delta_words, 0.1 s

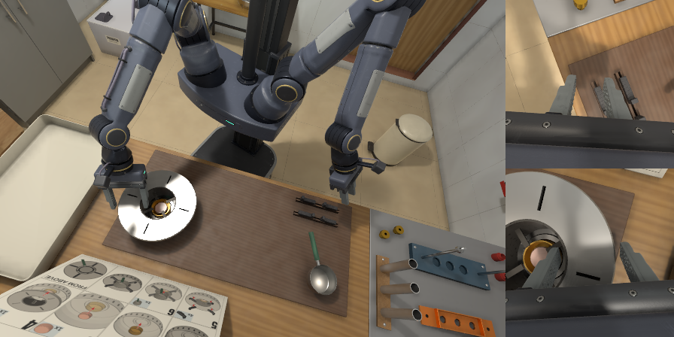R -260 686 243, 4 89 -45, -100 0 -9, 75. L 387 653 288, 42 84 -35, -64 0 -76, 34. Base. Camera 759, 12 87 48, 99 -13 0

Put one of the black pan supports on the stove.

R left 3 up 28 away 4 L left 4 down 5 near 1 tipaway 1 ccw 4 tipleft 1 B500500500
